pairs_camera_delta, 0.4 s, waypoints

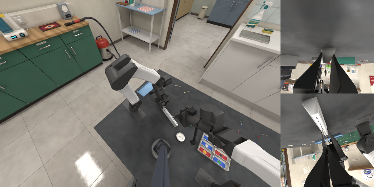R 220 140 556, -43 -23 87, -87 35 -34, 4. L 167 97 674, 41 89 21, 88 -45 17, 23. Camera 634, 0 -57 -82

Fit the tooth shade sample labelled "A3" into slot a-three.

R: position x=+0 y=+5 z=+9 rotation rx=+0.5 ry=-0.1 rz=+0.1 grip=-2 | L: grip=-10
